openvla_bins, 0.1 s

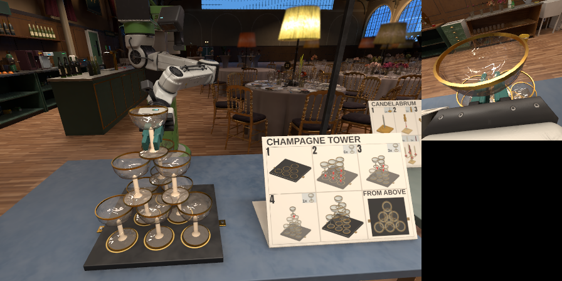R -147 7 514, 5 68 -73, -100 2 -5, 15. Base. Camera 487, -1 -92 -38

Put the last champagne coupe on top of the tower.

128 128 128 128 128 128 88 128 128 128
